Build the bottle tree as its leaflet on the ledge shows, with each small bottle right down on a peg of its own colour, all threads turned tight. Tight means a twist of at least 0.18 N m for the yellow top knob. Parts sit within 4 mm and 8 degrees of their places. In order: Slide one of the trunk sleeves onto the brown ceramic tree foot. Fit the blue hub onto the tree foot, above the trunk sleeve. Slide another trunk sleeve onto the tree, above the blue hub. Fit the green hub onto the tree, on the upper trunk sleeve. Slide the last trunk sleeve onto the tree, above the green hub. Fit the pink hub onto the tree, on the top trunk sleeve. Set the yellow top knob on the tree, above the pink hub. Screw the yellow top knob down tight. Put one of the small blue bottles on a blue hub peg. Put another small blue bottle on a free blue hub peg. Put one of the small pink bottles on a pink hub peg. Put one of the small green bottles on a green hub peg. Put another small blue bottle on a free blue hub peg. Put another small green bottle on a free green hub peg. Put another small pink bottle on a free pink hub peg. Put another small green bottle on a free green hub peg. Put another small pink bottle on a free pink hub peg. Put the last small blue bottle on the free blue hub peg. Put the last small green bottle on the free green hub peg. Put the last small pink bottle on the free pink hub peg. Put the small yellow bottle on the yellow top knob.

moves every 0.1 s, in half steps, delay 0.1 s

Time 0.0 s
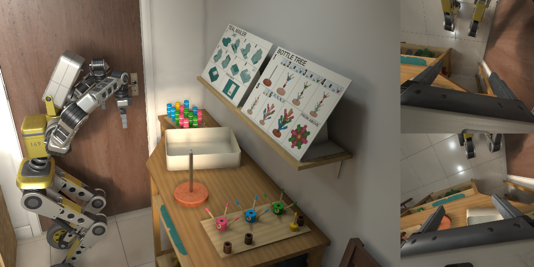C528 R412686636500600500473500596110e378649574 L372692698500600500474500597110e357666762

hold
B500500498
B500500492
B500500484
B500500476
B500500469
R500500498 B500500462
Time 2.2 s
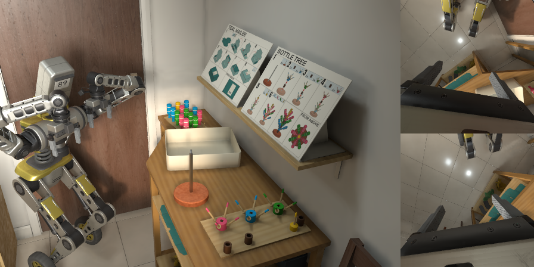C528 R360686570500600500555500584110e289649555 L381692641500600500555500583110e420666691

B500500426
B500500429
B500500434
B500500439
B500500445
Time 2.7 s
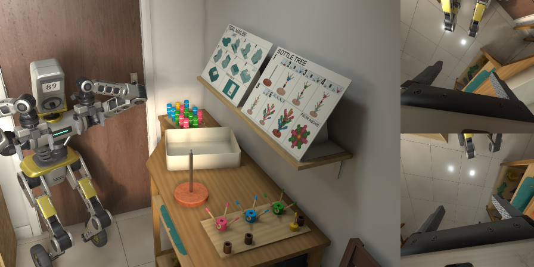C528 R335686561500600500575500566110e263649565 L373692623500600500575500566110e425666663

B500500451
B500500458
R502500500 B500500465
B500500473
B500500480
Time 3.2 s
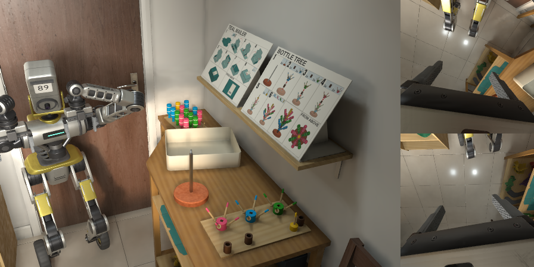C528 R318686559500600500585500553110e249649574 L367692614501600500585500552110e424666646

B500500488
R502500500 L502500500
B504500500
B510500500
B516500500
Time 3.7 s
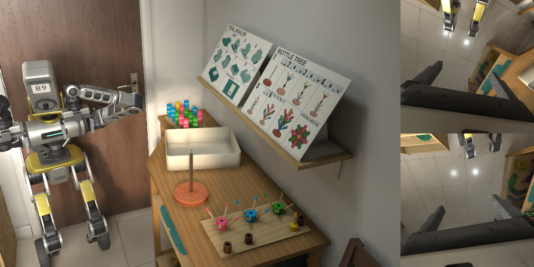C528 R316686558500600500586500550110e248649574 L366692612501600500587500550110e425666642

B522500500
B529500500
B535500500
B540500500
L500500500 B545500500
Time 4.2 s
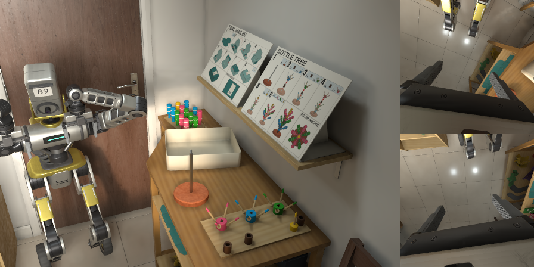C528 R324686545500600500586500550110e257649560 L373692599500600500587500550110e433666628

B551500499
B555500499
B559500500
B562500500
B566500500
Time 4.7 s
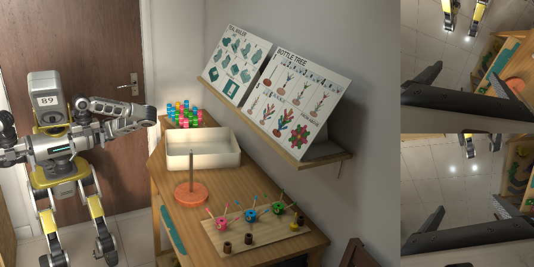C528 R338686520500600500586500550110e272649533 L388692574501600500587500550110e448666602

B568500500
B570500500
B572500500
B573500500
B573500500
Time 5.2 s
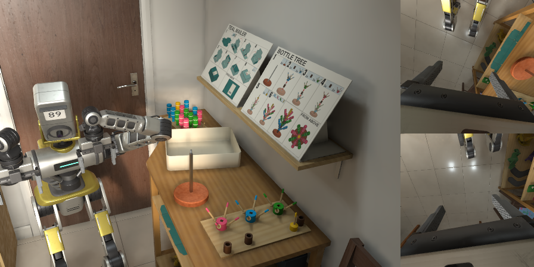C528 R357686487500600500586500550110e291649500 L407692541500600500587500550110e467666568

B573500500
B572500500
B571500500
B569500500
B566500500
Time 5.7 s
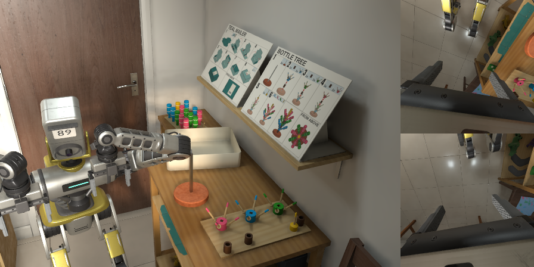C528 R377686453500600500586500550110e311649466 L427692506500600500587500550110e487666534

B563500500
B560500500
B556500500
B551500500
B546500500
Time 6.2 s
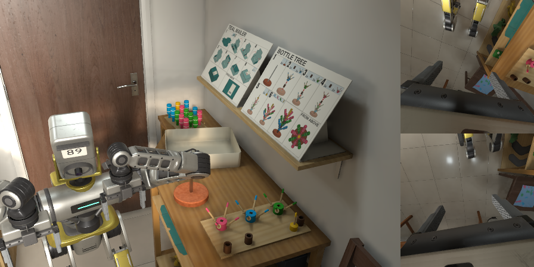C528 R393687424500600500586500550110e327649439 L443692478500600500587500550110e503666507

B542500500
B536500500
B530500499
B524500499
B518500500
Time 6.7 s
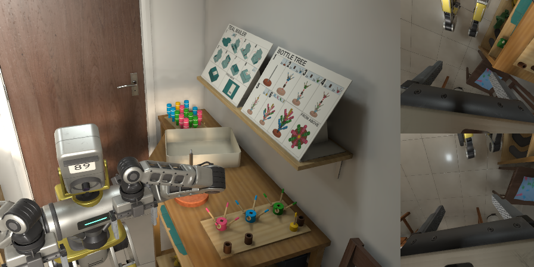C528 R403686407500600500587500550110e336649423 L453692460500600500587500550110e512666490

B512500501
hold
B501500502
B500500507
B500500513
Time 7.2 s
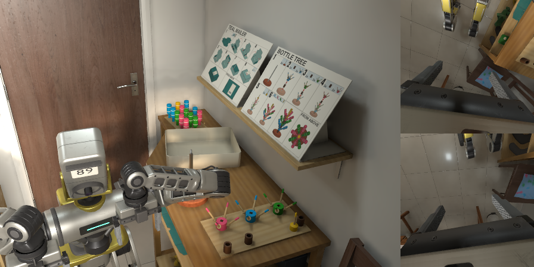C528 R406686403500600500586500551110e338649419 L455692457500600500587500550110e514666489

B500500520
B500500526
B500500532
B500500538
B500500543
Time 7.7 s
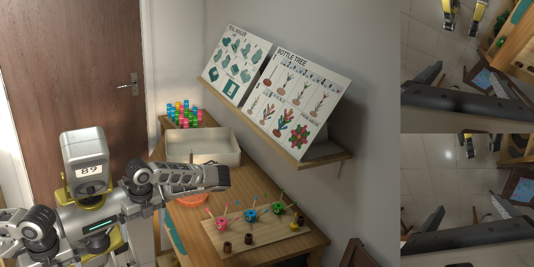C528 R414686404500600500582500557110e345649415 L459692461500600500582500557110e515666497

R502500500 B500500548
B500500553
L500500502 B500500558
B500500563
B500500567
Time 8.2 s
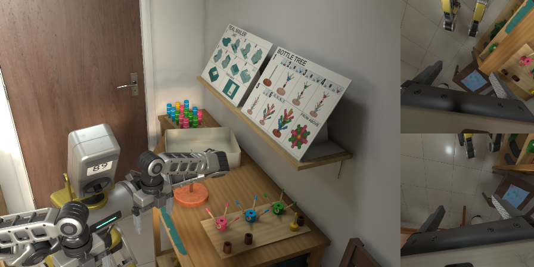C528 R433686407500600500570500572110e363649405 L466692473500600500570500571110e514666518

L502500500 B500500571
B500500574
B500500576
B500500579
B500500581
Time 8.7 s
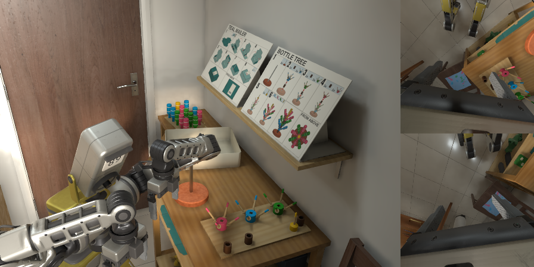C528 R460686420500600500545500589110e397649397 L473692493500600500546500589110e503666554

B500500583
B500500584
B500500585
B500500585
B500500585
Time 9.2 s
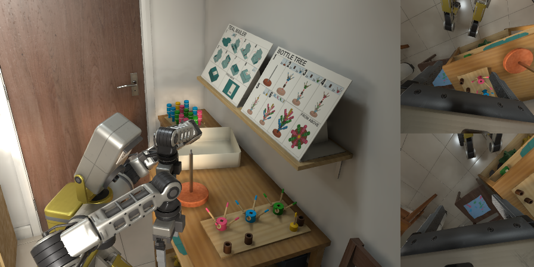C528 R484686442500600500515500599110e431649401 L473692515500600500516500599110e482666583

B500499585
B500499584
R500500500 B500500582
B500501579
B500500577
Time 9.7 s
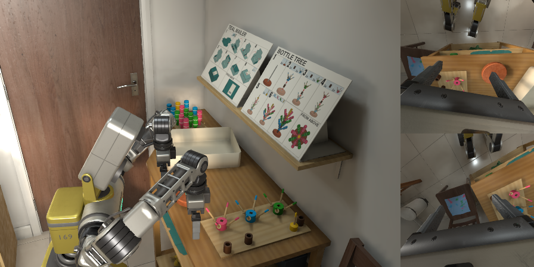C528 R499686470500600500483500599110e462649414 L466692536500600500484500599110e454666603

B500500575
B500500572
B500500567
B500500563
B500500559
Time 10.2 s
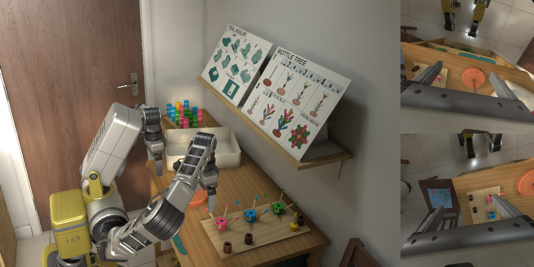C528 R504686497500600500457500590110e483649433 L455692551500600500458500591110e426666613

B500500555
B500500550
B500500545
B500500539
R500500498 L500500498 B500500534
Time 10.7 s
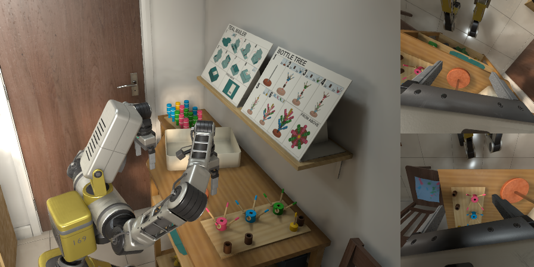C528 R504686517500600500441500581110e495649449 L445692560500600500441500581110e406666615

B500500528
B500500522
B500500515
B500500509
hold
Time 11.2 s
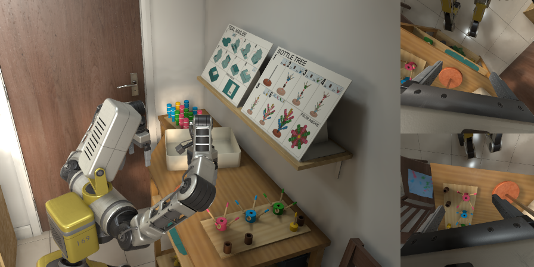C528 R502686525500600500434500575110e499649455 L440692564500600500434500576110e398666615

hold
hold
R500496500 L500496500
R500486500e500486500 L500486500e500486500
R500474500e500472500 L500474500e500472500
R500464500e500462500 L500464500e500462500
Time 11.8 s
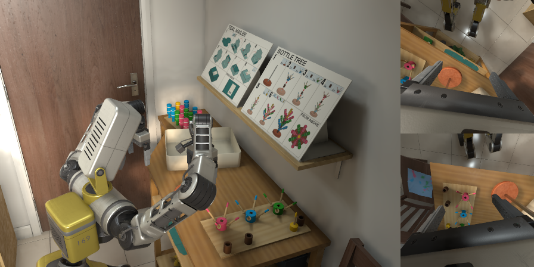C528 R502685525500600500434500575110e499648455 L440690564500600500434500575110e398665615

R500454500e500458502 L500454500e500458498
R500446500e498456504 L500446500e500454496
R500454500e500458502 L500454500e500458498
R500462500e500460500 L500462500e500462502
R500462500e500460500 L500462500e500462502
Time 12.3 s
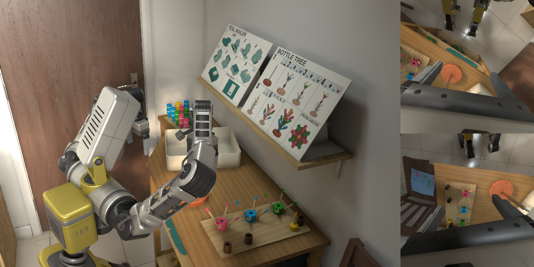C528 R502672525500600500434500575110e499635456 L439677564500600501434500575110e398651614

R500460500e500460500 L500460500e500460500
R500458500e500460500 L500458500e500460500
R500462500e500460500 L500462500e500460500
R500464500e500460500 L500464500e500460502
R500460500e500460500 L500460500e500460500
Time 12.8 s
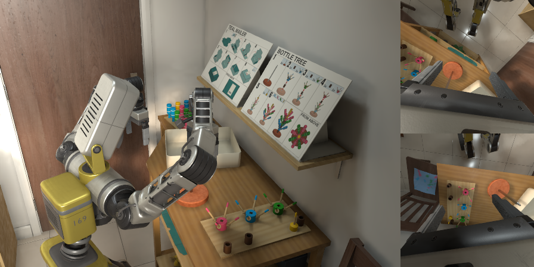C528 R502661525500600500434500575110e499624456 L439666564500600500434500575110e398640614

R500460500e500462500 L500460500e500460500
R500460500e500462500 L500460500e500460500
R500462500e500460500 L500462500e500462500
R500464500e500462498 L500464500e500462502
R500470500e502464498 L500472500e500464504
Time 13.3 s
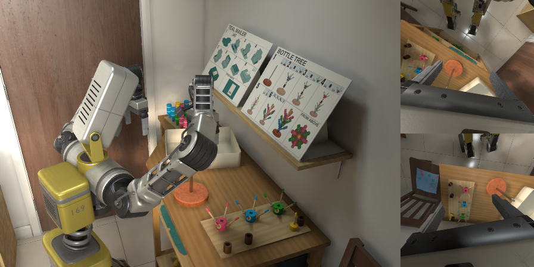C528 R502651525500600500434500575110e499615456 L439656564500600500434500575110e398632614

R500482500e502472496 L500482500e500474504
Re502488498
hold
hold
hold
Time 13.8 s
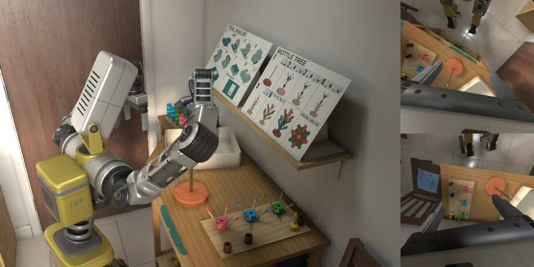C528 R502647525500600500434500575110e499610455 L440652564500600500434500575110e398626615

hold
R500500498504506502460 L501504506498494496460
R502500496508514505460e511516485 L505512513499486492460e469500509
R503502494515526507460 L510524523496474484460e446500515
R503502490521536512469e522540458 L515532532494462475472
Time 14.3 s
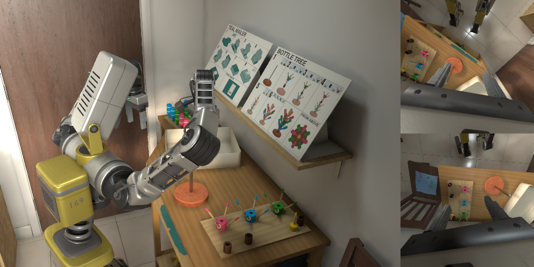C528 R503647525497600506442493581068e501613452 L441655566507600499427506568065e392627617

R503500490525546514500e527552452 L519534536491454469500
R507500491529550517500e525558450 L527532539487452467500
R505498492530550519500e515554447 L531528537485452464500
R503496492528550519500e513556449 L533526535483452464500e450544521
R505494494528552519500e512558455 L535520533481452464500
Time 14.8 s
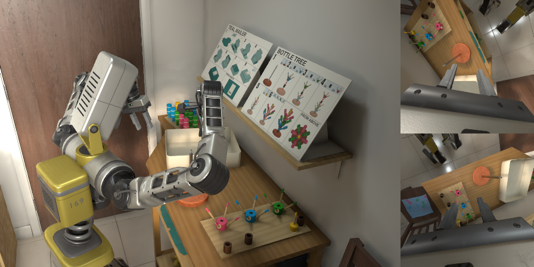C528 R504647522491594532481467592046e506624441 L447663575535594497412534533046e378634622

R506494497528552519500 L537514532479454464500
R507492495528550521500 L539510530477456466500
R505488494528550521500e499552464 L539506530473456465500
R506488497528550521500 L540502528471456465500
R508488497528550521500 L538500528471456465500
